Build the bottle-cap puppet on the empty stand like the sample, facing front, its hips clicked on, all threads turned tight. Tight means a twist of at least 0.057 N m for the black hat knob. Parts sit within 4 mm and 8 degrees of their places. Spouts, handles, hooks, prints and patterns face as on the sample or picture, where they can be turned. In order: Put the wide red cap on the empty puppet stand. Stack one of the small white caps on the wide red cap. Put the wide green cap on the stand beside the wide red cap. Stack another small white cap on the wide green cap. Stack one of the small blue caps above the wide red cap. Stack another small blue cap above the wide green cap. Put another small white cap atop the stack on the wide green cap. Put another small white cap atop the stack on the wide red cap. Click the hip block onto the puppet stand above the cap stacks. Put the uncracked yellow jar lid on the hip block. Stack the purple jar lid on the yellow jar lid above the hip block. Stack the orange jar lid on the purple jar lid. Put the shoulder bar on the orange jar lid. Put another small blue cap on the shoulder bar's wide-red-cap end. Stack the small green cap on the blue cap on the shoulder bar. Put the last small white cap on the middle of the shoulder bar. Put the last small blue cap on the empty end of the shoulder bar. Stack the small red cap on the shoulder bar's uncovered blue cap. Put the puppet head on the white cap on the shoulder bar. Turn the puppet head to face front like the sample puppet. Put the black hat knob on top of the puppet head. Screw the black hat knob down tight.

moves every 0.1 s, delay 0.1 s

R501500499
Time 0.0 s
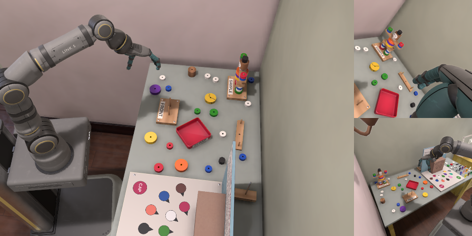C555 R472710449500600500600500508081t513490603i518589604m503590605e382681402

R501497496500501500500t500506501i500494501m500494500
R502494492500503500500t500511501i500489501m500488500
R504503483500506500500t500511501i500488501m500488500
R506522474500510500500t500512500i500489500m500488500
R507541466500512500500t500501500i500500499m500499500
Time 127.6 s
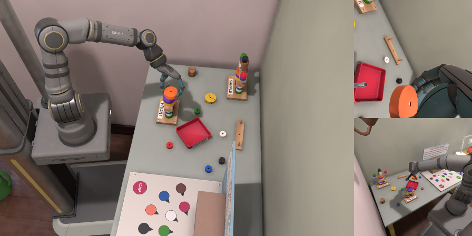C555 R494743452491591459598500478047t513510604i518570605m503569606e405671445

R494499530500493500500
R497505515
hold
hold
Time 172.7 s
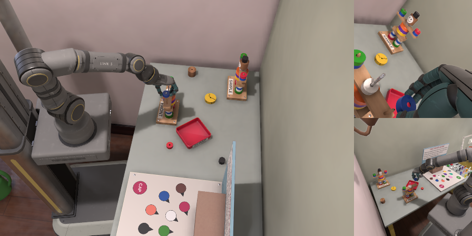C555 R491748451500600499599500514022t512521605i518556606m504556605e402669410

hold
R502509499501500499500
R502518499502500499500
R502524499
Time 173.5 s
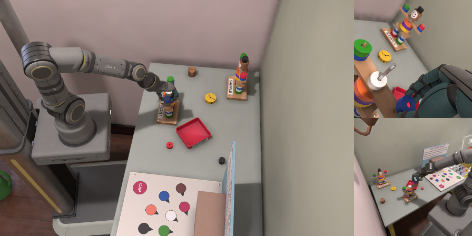C555 R491757451500600502599499514022t512521605i518556606m504556605e405668415

R499515500t501505499i500497499
R499511499t500502500i500499500m500499500
R499506499t500499500i500501500m500501500
Rt500498500i500501500m500502500
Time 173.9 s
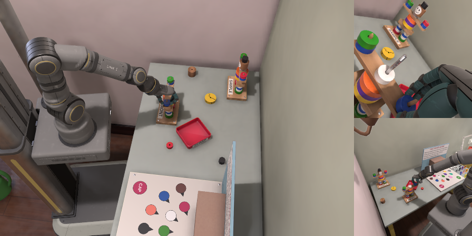C555 R491762451500600502599499514023t512521605i518556606m504556605e407668419

Rt500498500i500502500m500503500
Rt500498500i500503500m500503500
Rt500495500i500507500m500505500
Rm500505500
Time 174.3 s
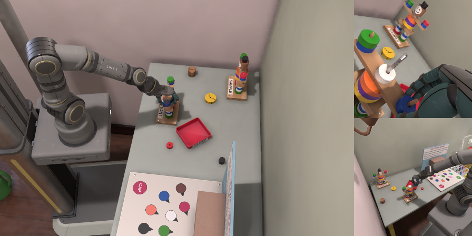C555 R491762451501600502599499514028t512518605i518559606m504559605e407668419

Rt501497499i500504499
hold
hold
hold
hold
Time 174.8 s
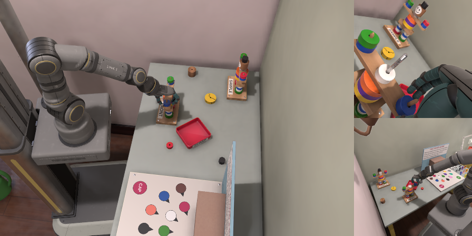C555 R491762451501600502599499514036t512515604i518564605m504564605e407668419

Ri500499500
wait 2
R501491495500498500500
R502483489500495500500t500499500i500502500m500501500
R503481474500489500500
R504487461499483500500e494511445
R504496451499478500500
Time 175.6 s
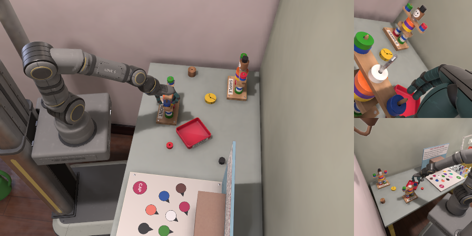C555 R491759449501600502598499517037t512514604i518564605m504564605e405669413

R504504449499476500500
R504515449499477501500
R504526454498479501500
R503539467498485500500
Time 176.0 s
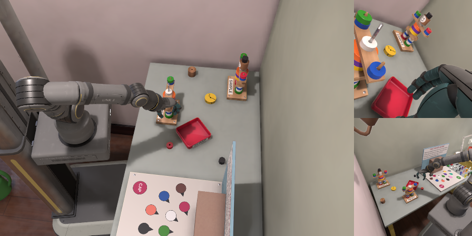C555 R492758430501600501590499545038t512514604i518565605m504565605e405678389

R502549482499491500500
R501555493
R500555498
R500547499
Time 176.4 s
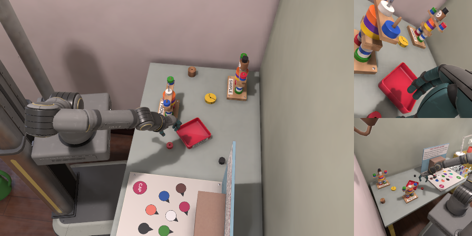C555 R493773422500600501582500557038t512514604i518565605m504565605e412687378

R500537499
R500521499
R500510499
hold
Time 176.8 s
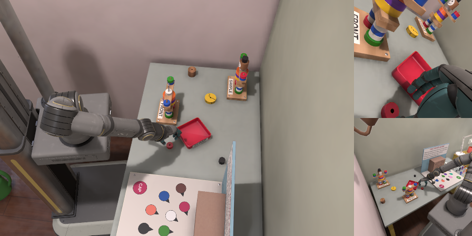C555 R493787422500600500582500557038t512514604i518565605m504565605e421688380

hold
R501499500
hold
hold
R501500501
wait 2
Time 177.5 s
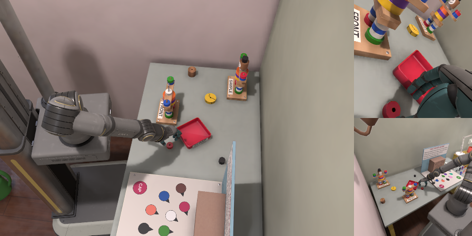C555 R493788422500600500582500557038t512514604i518565605m504565605e422688380

hold
R501505500
R501511501
R501517501
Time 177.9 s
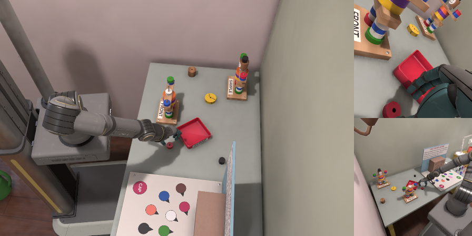C555 R493789422500600500582500557038t512514604i518565605m504565605e422687380

R500520500t500503500i500498500m500497500
R500519500t500505500i500495500m500495500
R500517500m500495500
R501510500t500504500i500495500m500495500
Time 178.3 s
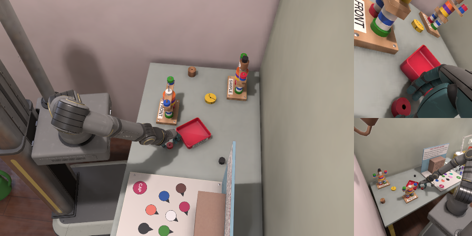C555 R493796422500600500582500557032t512517604i518562605m504561605e428689382

Rt500503500i500496500m500495500
Rt500503500i500496500m500495500
Rt500503500i500496500m500495500
R500500500t500499500i500496500m500494500
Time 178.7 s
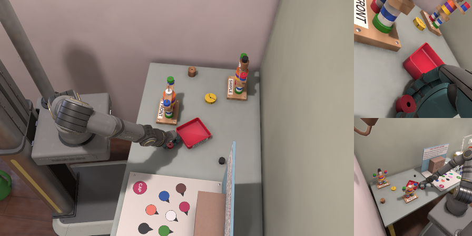C555 R494798422500600500582500557025t513520604i518558605m504556606e430689383

R500499500t500501500i499500500m500499499
R500491500t501506499i499498499m500499499
R500479499t501508499
R500463499i500497499m500498499
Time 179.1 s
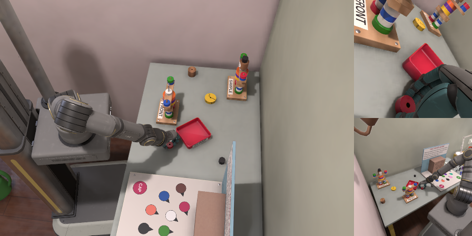C555 R493796422500600500582500557023t513520604i517556605m504555605e430689383

R500451500500501500500t500506499
R500444505500502500500m500497499
R499442511500505500500
R499444523500510500500
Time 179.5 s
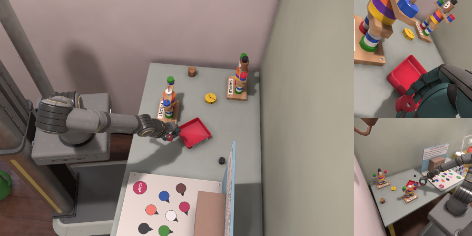C555 R493782422500600500583500556022t513521604i518557605m504555605e418686380

R498448535500516499500
R497451544500520500500e477464561
R496454547501521500500
R496456546501521500500
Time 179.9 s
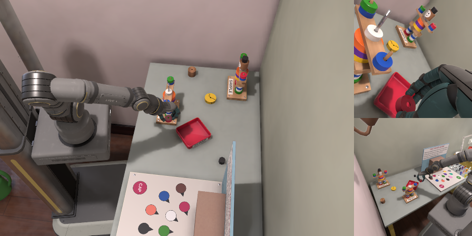C555 R492761434501600499592500539022t513521604i518557605m504555605e408674395

R496459543501519500500
R497471536501516500500
R498485526501511500500
R500496514
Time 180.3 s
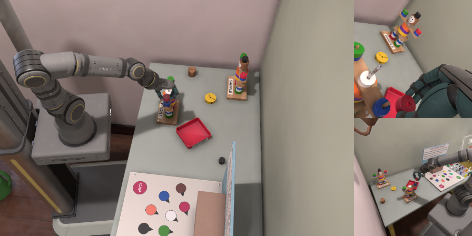C555 R491748448501600500598500517022t513521604i518557605m504555605e401669409

R500499506500502500500
hold
hold
R501500500
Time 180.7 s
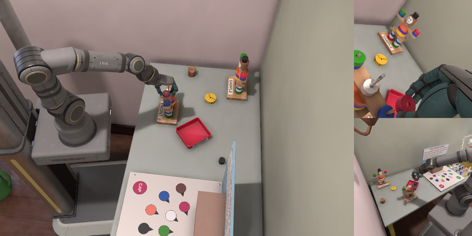C555 R491748451501600500599499514022t513521604i518557605m504555605e401669411

Rt499506499
R501502500
R501509499501500501500
R502519498
R502524498
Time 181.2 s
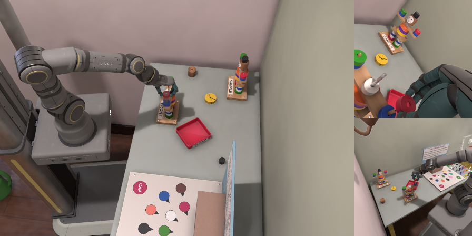C555 R491749451500600500599500514022t512521604i518557605m504555605e402669412

R502524499500500501500
R500520500
R499516500t500504499m500498500
Rt500501500i500499500m500499500
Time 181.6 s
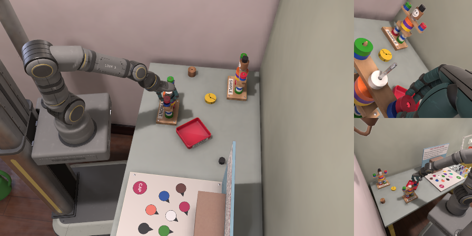C555 R491757451499600500599501514022t512521604i518557605m504555605e405668417

Rt500499500i500501500m500501500
Rt500499500i500502500
R501500499t500498500i500502500m500502500
Rt500498500i500503500m500503500
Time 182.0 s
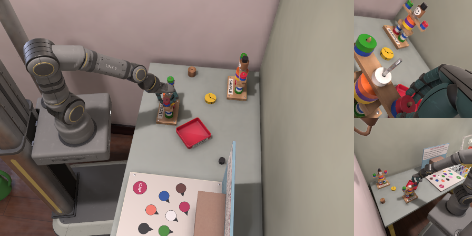C555 R491759451499600500599501514025t512519605i518558605m504556606e406668418

Rt500495500i500505500m500507500
Rt501496500
hold
Rt501499500
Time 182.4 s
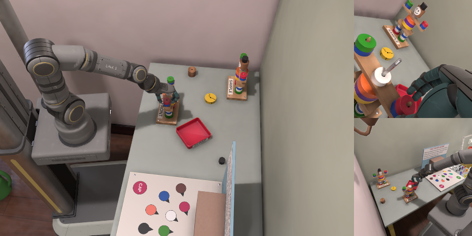C555 R491759450499600500599501514035t512515605i518563605m503562606e406668418

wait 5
R500501499
hold
hold
hold
R500490500
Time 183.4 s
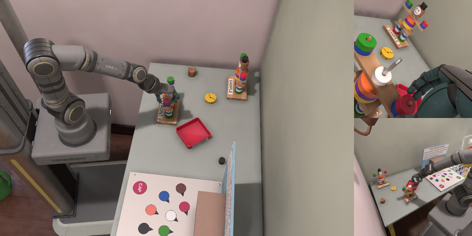C555 R491759450499600500599501514036t513514605i518563605m503563606e406668418

R500478500t500498500i500503500m500503499
R501462501t500493500i500508500m500508499
R502453503m500507500e488504474
R507451515
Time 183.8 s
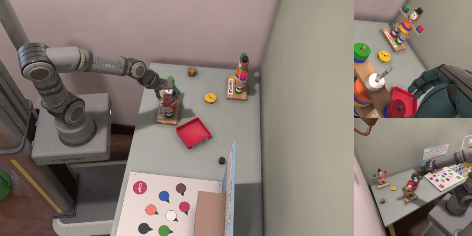C555 R491751451499600500599501514044t513511605i518568605m503568605e403668414

R512458529500499500500
R518473545500498500500
R522487555500497500500
R524497560500497500500
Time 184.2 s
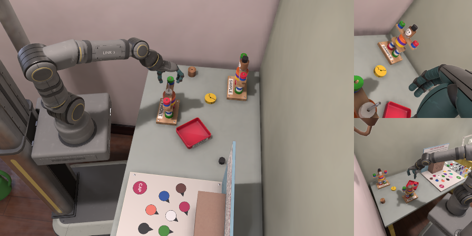C555 R495738461499600500599501515050t513508605i518571605m503571605e404668414

R525500561500497500500
R525500561500497499500
R525500561500497499500
R525500561501497499500
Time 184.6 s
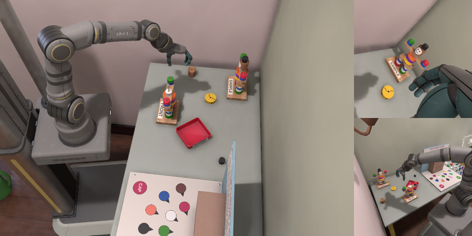C555 R503737483499600499598501519050t513508605i518571605m503571605e413669433

R525501561501497499500
R525500561
R525501559500498499500
R524507556500497499500
